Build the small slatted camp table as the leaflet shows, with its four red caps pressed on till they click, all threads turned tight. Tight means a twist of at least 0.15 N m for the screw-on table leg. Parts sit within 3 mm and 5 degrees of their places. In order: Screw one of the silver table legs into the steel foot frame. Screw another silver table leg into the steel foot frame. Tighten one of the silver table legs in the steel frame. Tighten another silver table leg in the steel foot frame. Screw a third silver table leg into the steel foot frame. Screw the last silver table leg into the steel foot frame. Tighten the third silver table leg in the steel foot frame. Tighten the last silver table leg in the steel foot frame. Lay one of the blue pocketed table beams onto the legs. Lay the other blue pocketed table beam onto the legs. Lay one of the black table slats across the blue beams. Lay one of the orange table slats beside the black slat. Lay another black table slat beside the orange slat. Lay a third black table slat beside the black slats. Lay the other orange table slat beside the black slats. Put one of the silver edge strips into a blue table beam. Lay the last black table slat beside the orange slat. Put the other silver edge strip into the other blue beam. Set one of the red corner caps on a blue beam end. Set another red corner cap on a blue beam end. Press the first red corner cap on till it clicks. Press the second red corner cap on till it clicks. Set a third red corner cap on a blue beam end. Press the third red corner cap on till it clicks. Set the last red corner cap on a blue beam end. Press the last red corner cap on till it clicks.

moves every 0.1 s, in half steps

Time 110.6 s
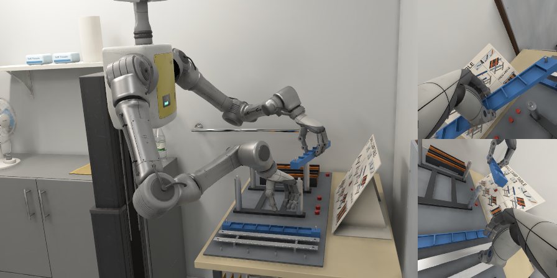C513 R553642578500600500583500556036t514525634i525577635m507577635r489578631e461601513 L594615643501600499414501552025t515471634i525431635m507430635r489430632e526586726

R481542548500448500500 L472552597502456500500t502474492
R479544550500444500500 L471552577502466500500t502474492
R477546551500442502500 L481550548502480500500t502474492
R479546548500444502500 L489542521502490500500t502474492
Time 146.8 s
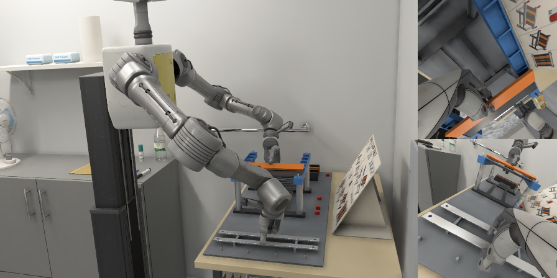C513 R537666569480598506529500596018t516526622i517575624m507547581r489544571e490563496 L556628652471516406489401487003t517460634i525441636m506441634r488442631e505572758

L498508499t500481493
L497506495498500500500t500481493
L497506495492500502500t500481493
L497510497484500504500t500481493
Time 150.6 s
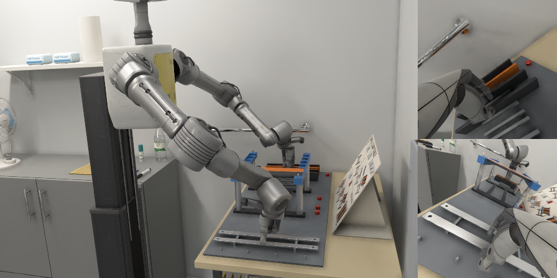C513 R537665569480598506529500596018t516526622i517575624m507547581r489544571e490563496 L588656731501600502470502404016t516465634i525433635m506434635r488433631e516567754

hold
hold
L498514500t500498500m500501500r500502500
L498530500t501496500i500503500m500504500r500505500
L498532500498500500500t501496500r500505500
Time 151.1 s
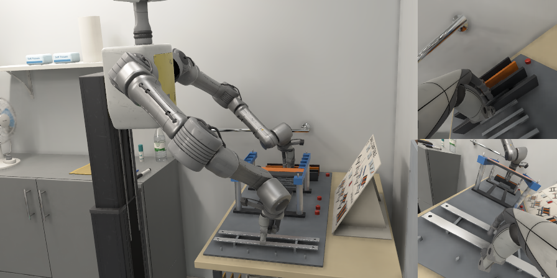C513 R537665569480598506529500596018t516526622i517575624m507547581r489544571e490563496 L588659731501600502470502405014t516464634i525433635m506434635r488434631e516569753

L498524500t501496500i500503500m500504500r500506500
L498512499t501496500i500503500m500504500r500506500
Li500503500m500504500r500506500
L498498500t500501500i500504500m500499500r501500499
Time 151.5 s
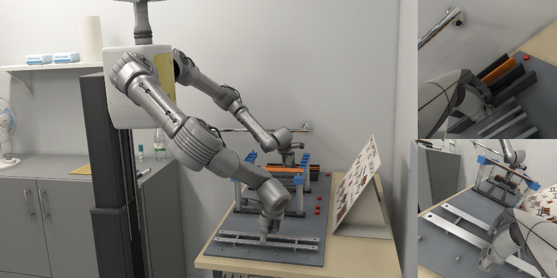C513 R537665569480598506529500596018t516526622i517575624m507547581r489544571e490563496 L588663731500600501470501405006t517461635i525438635m506440635r488441632e516571752

Li500504501
Li500504500
Lt501495499i499501499m500501500
Lt501487496i499504497m500503499
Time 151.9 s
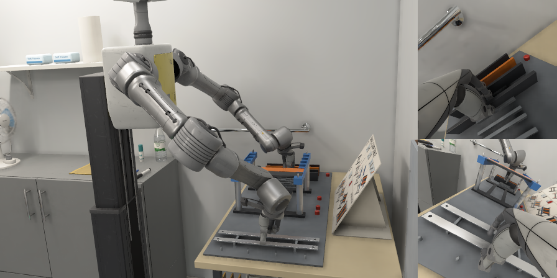C513 R537666569480598506529500596018t516526622i517575624m507547581r489544571e490563496 L588663731501600501470501404007t516462635i525441636m506439635r489440631e516571752

Lt502480493i498507496m500505498r500501500
L498496499t502480493i498511496m500505498r500502499
L498490499t502482493r500503499
L498468499t501482494m500506498
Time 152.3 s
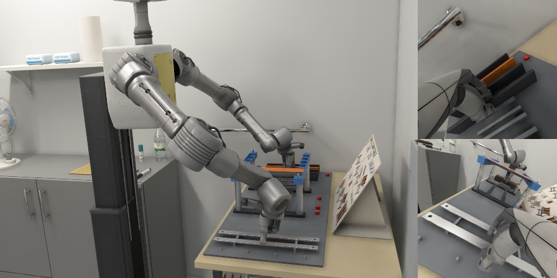C513 R537665569480598506529500596018t516526622i517575624m507547581r489544571e490563496 L588663731500600501470501405003t517459634i525440635m506439635r489439631e516571752

L497440497496500501500t501482494e503462522
L493410489481500505500t501482493e499436539
L489390480465502510500t501482493e490420550
L485376473456502513500t501482493e484410551
